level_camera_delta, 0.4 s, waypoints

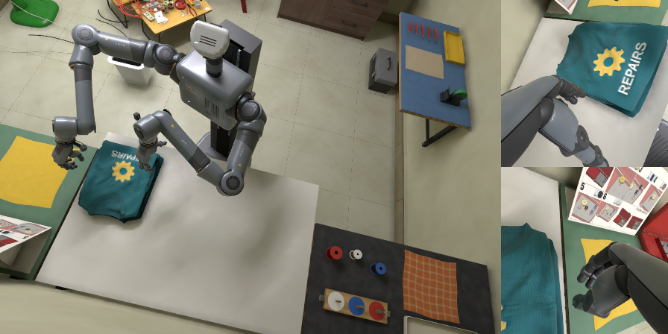R -590 1166 467, 16 98 15, -74 22 -64, 20, tips 17 29 124, 25 65 125, 6 65 125, -14 66 121. L -260 1095 490, 32 90 31, 61 -44 66, 96, tips 17 13 122, 29 -106 123, 6 -107 124, -18 -107 121. Base. Camera 1324, 12 92 38, 99 -13 0

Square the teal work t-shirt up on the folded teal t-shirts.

R509531462496551507501t501500500i500500500m500500500r500500500 L500500500t500500500i500500500m500500500r500500499
